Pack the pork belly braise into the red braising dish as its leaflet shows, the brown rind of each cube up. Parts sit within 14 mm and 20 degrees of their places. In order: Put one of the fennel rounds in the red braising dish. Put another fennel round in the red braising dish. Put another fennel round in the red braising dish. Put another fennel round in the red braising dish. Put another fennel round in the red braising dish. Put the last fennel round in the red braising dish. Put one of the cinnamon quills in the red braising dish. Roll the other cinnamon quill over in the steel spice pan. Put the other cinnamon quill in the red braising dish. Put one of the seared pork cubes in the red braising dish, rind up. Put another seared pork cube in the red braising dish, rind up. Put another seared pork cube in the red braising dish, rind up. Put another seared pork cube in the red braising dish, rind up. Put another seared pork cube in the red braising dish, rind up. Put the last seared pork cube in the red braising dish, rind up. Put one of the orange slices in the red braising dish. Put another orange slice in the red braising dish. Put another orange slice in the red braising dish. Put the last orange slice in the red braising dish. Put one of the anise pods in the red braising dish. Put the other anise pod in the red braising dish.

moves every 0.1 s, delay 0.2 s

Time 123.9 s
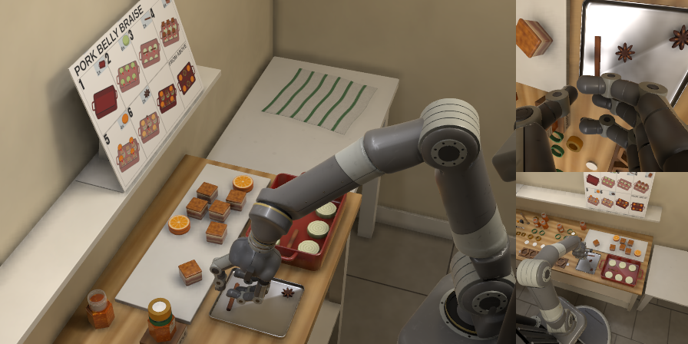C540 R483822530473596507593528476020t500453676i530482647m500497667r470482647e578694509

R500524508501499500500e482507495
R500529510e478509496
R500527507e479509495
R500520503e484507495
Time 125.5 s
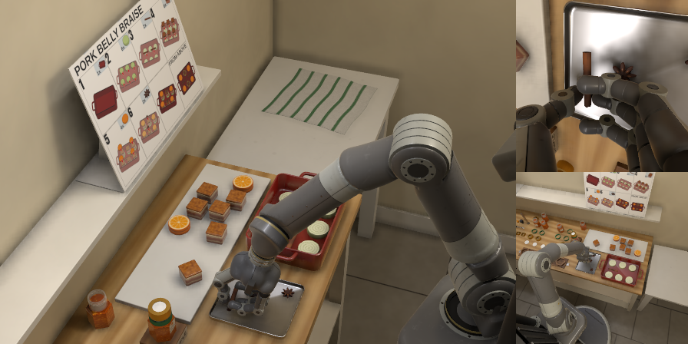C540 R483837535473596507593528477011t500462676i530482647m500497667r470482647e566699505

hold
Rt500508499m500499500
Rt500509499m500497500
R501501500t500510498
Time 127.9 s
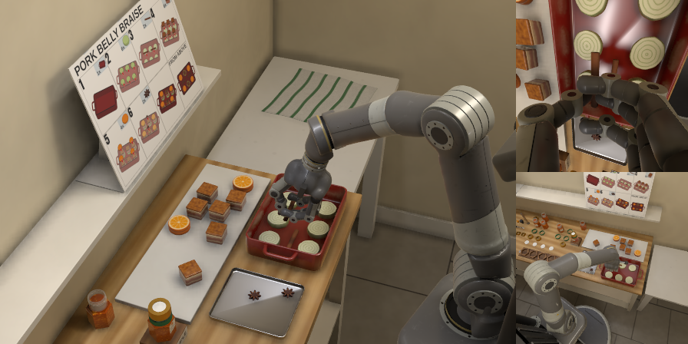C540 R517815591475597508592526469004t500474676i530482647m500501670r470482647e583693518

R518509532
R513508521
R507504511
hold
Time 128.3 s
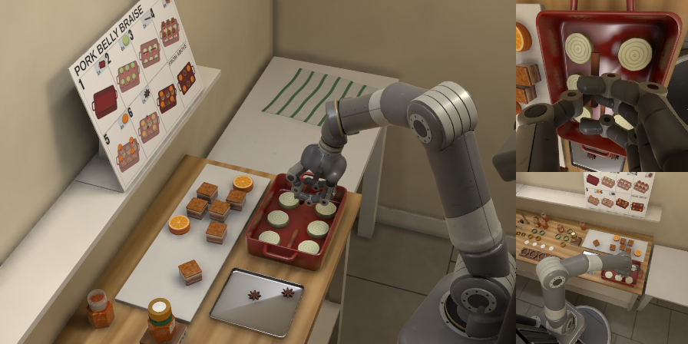C540 R527818607476597509591526468004t500474676i530482647m500501670r470482647e578696526

hold
hold
R498508500
R497517501
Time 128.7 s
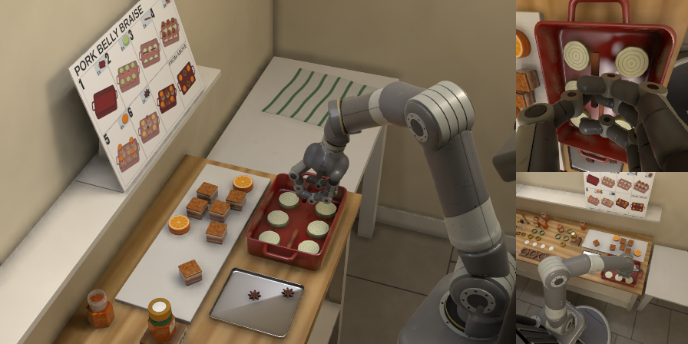C540 R528819609476597509591526468004t500474676i530482647m500501670r470482647e578697527

R497526501
R499529500499500500500
R501525500
R501518500
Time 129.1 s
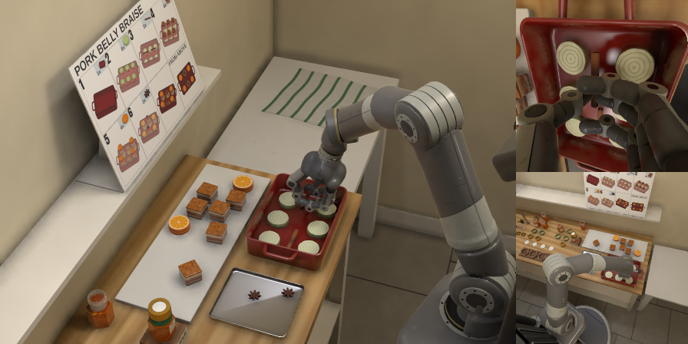C540 R527827609476597509591526467004t500474676i530482647m500501670r470482647e574699530

R500513500
R500511500
hold
hold
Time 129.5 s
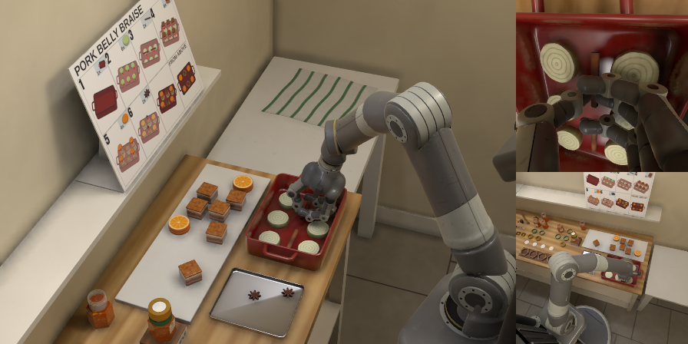C540 R527835609476597508591526467004t500474676i530482647m500501670r470482647e570702534

hold
R500501500
Rt500492500m500493496
hold
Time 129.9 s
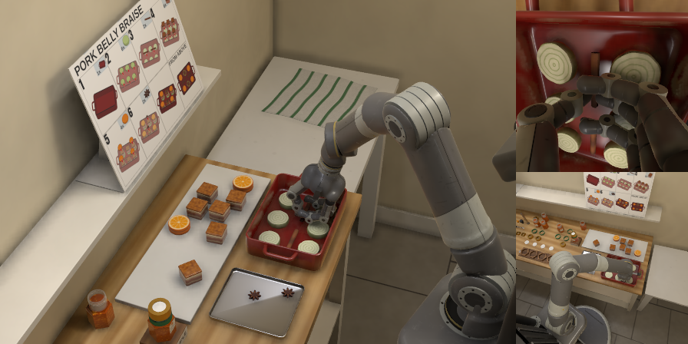C540 R527836609476597509591526467004t500474675i530482647m500501670r470482647e569702535

Rt500491500
Rt500491500m500494496
Rt500490501m500495497
Rt500491500m500499499
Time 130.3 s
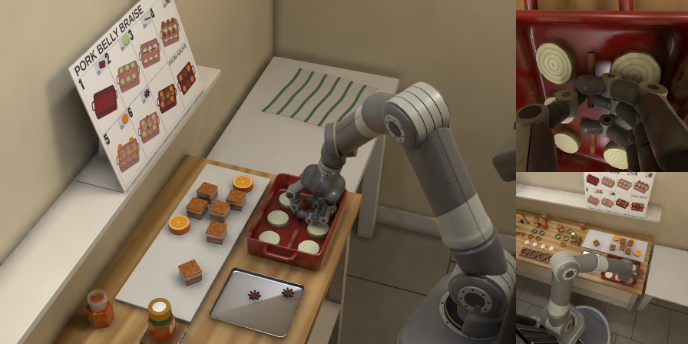C540 R527836609476597509591526467007t500465676i530482647m500496667r470482647e569702535

Rt500491500m500502502
Rm500503502
Rt500497500m500503502
hold
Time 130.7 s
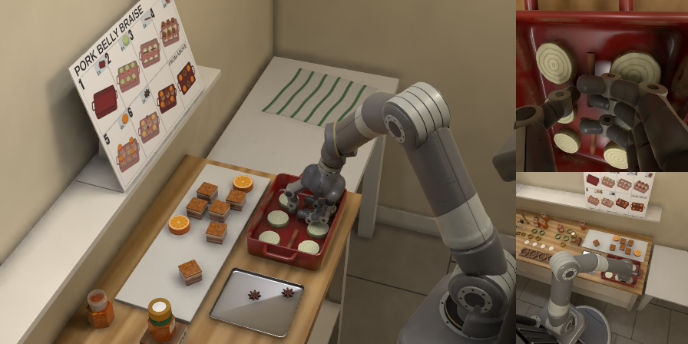C540 R527836609476597509591526467015t500455676i530482647m500494666r470482647e569702535

hold
R500490500
R500478500
R500466499
R497459500
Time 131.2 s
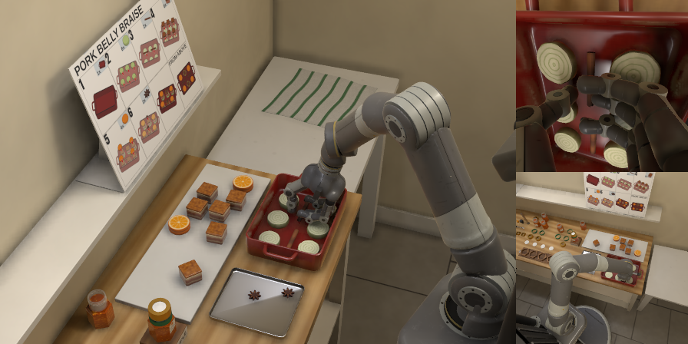C540 R527835609476597509591526467019t500454676i530482647m500496667r470482647e570702534

R483460502499500499500
R468468503499499498500
R454483504499499497500
R447494503499499497500
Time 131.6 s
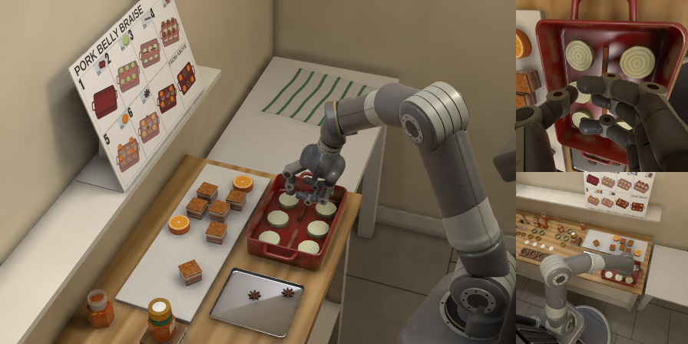C540 R524818609476597509591526467019t500454676i530482647m500496667r470482647e575698528

R445500504499499497500
R445500504499499497500
R449500504499498498500
R454500503500498499500
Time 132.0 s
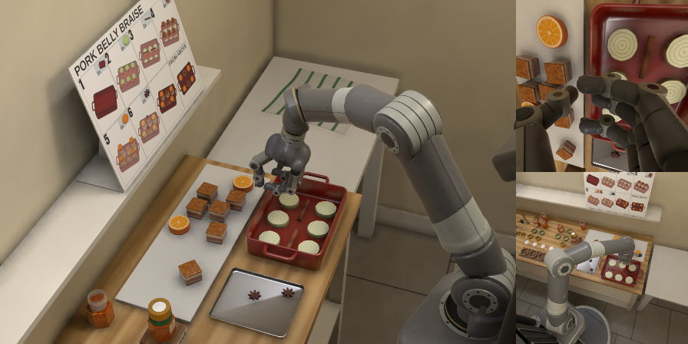C540 R502813611480598507592521468019t500454676i530482647m500496667r470482647e562704529

R465500502500499499500
R476500501
R489500501
R498499501
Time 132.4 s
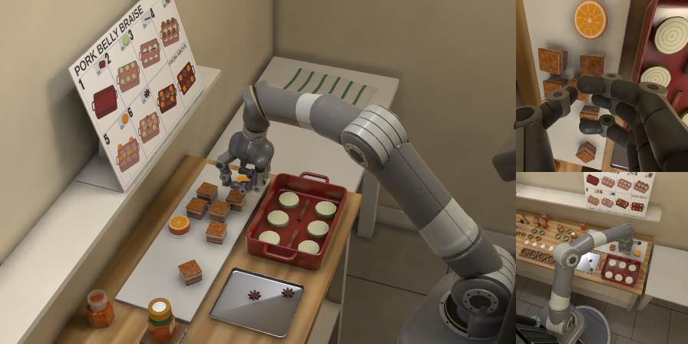C540 R483813612484599505594517470019t500454676i530482647m500496667r470482647e549715533

hold
hold
Rt500506500i500498496m500506504r500498496
R500500500m500507504
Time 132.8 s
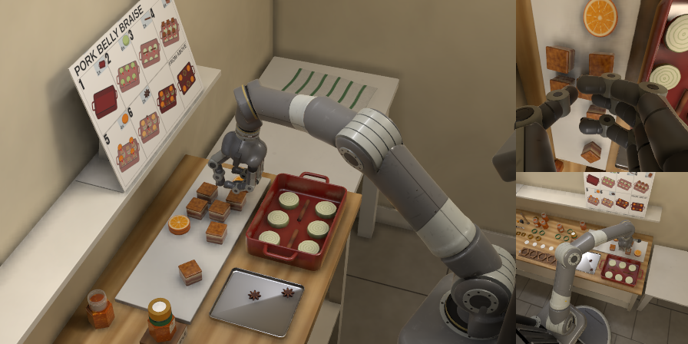C540 R480813613484599505594517470019t500454676i530482647m500496667r470482647e548716534

Rt500505500m500507504
Ri500498497m500507504r500498497
Ri500499497m500507503r500499497
Rm500507503
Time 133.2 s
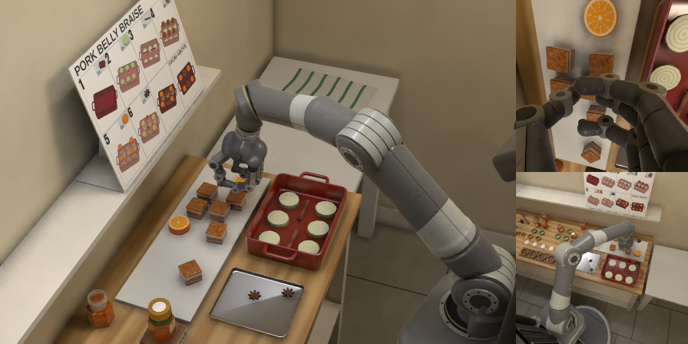C540 R480813613484599505594517470020t500458676i530480644m500502671r470480644e548716534

Rm500506503
Rm500506502
Rm500506502
Rm500505501
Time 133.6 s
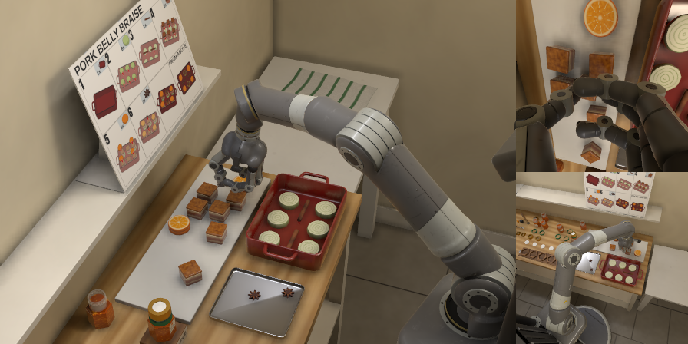C540 R480813613484599505594517470027t500459676i530479641m500510675r470479641e548716534

Rm500505501
Rm500505501
Rm500506501
R500503503m500506501
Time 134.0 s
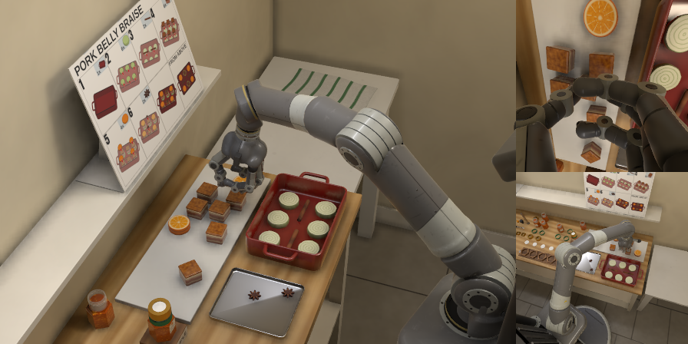C540 R480813613484599505594517470033t500459676i530479641m500516676r470479641e548716534

R499507505m500506501
R499512508m500506501
R499514510m500506501
R499517510500500501500m500506500
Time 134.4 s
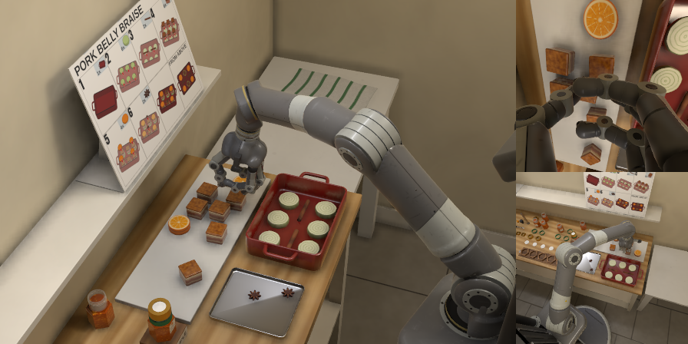C540 R480815614484599505594517470040t500459676i530479641m500522677r470479641e547717535

R498518509m500506500
R499517507m500506500
R500514505m500506500
R500511503m500506500
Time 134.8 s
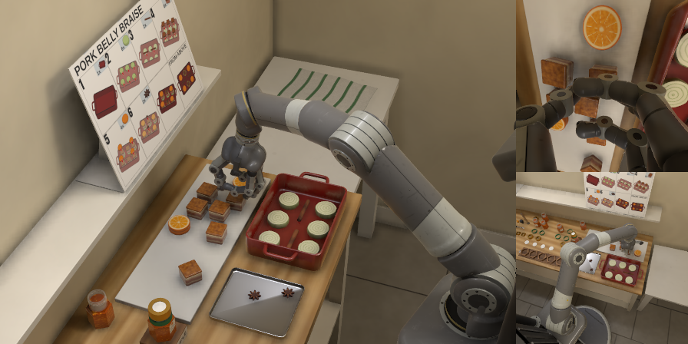C540 R479822618483598505594518470047t500459676i530479641m500529678r470479641e544721538

R500509501m500506500
R500508500
R500507500
hold
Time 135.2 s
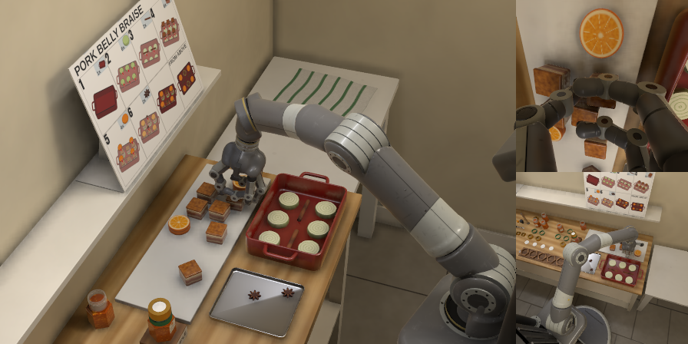C540 R479827620483598505594518470054t500459676i530479641m500536678r470479641e543724540

R500501500
hold
hold
Rt500508500m500494501
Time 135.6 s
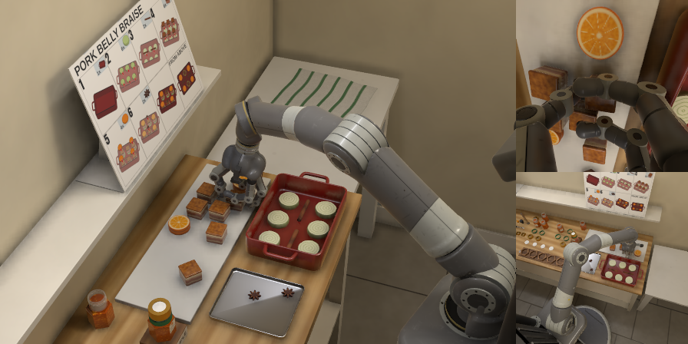C540 R479829620483598505594518470056t500459676i530479641m500538678r470479641e542724541

Rm500496502
hold
Rm500496501
Rt500503500m500495501
Rm500495500
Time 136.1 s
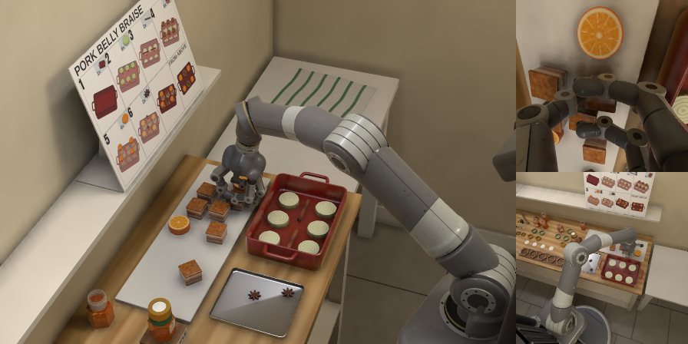C540 R479829620483598505594518470046t500465676i530479641m500535680r470479641e542724540

Rt500504499m500495500
Rt500505498m500494500
Rt500506498
Rt500506497
Rt500506498
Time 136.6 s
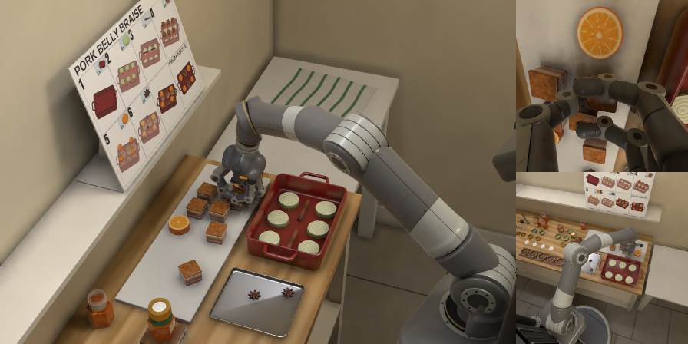C540 R479829620483598505594518470042t500467676i530479641m500533681r470479641e542724540

hold
R500499500
R500493500
R500483500
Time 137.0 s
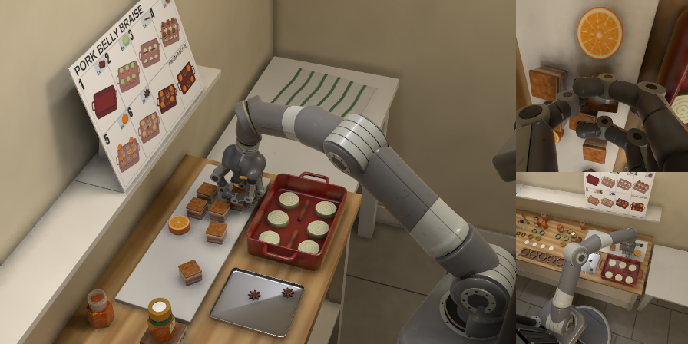C540 R479829620483598505594518470040t500469675i530479641m500533682r470479641e543724540

R501468499500499500500
R504460497500496500500
R515465488500487500500
R525475479500478500500
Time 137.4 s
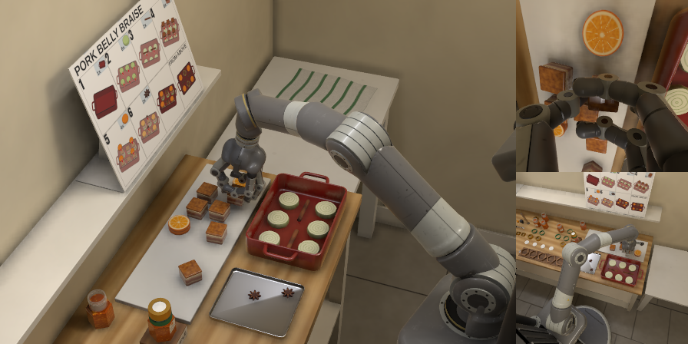C540 R479822619483598505594518470040t500470675i530479641m500534682r470479641e544722539

R530487475500474500500
R530496475500473499500
R528501476499473499500
R527500477499472499500
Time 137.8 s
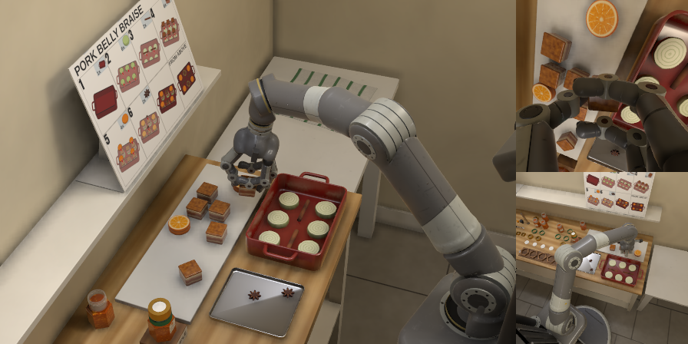C540 R488810612481598501598519498040t500470675i530479641m500534682r470479641e556710535

R526500478500472499500
R525500478500473500500
R525500478499473500500
R526500478499473499500
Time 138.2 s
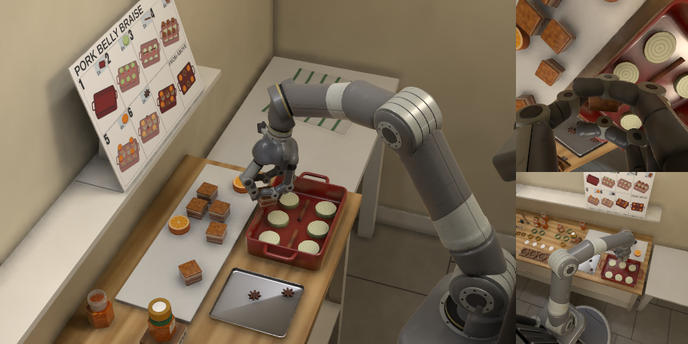C540 R500810601483598494590518539040t500470675i530479641m500534682r470479641e566703533

R526501477500473499500
R527502476500473499500
R529505476499474499500
R528508476499477499500
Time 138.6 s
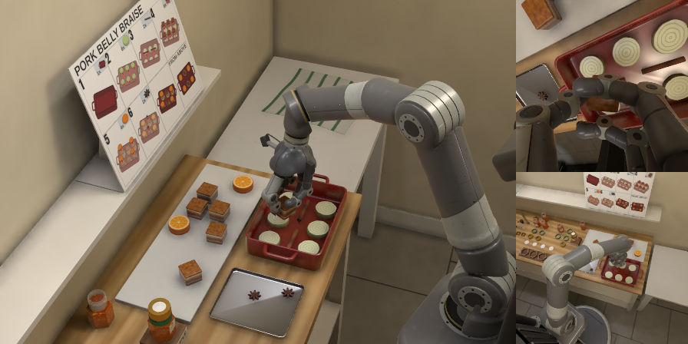C540 R511810591487598488567518572040t500470675i530479641m500534682r470479641e575698530

R523509480500482499500
R517507485500488500500
R509504492499494499500
R503501497499498499500
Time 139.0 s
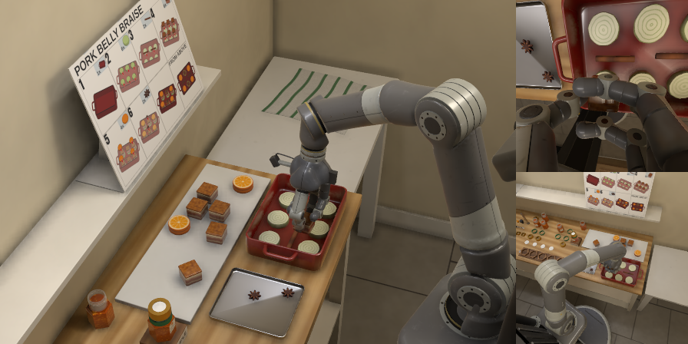C540 R523813581492599485539517591040t500470675i530479641m500534682r470479641e583695526

hold
hold
R500510500
R499520500
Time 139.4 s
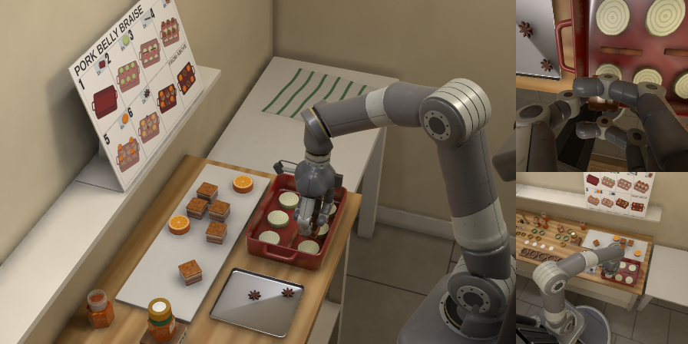C540 R525815578494598484533518593040t500470675i530479641m500534682r470479641e584694526

R499523500
R500521500
R501517500
R501512500
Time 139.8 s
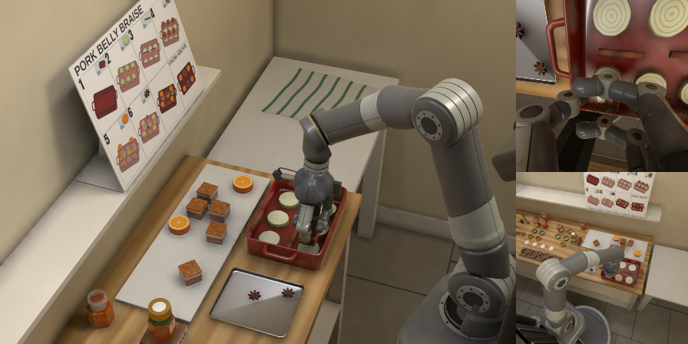C540 R525821578494598483533518593040t500470675i530479641m500534682r470479641e580696528

R501506500
hold
hold
hold
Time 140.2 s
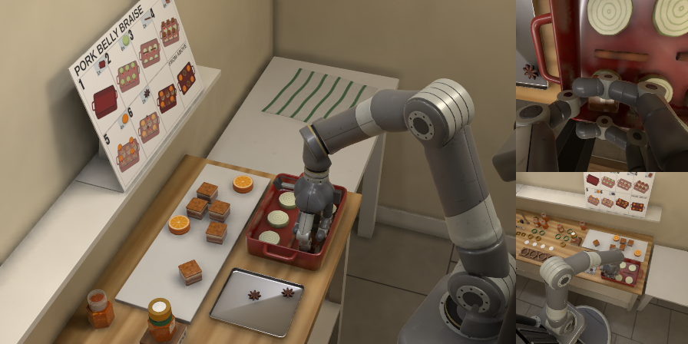C540 R525827578494598483533518593040t500470675i530479641m500534682r470479641e578697530

R500501500500500499500t500493500m500508500
Rt500490500
Rm500509501
Rt500495500m500507500
Rt500501501m500504499
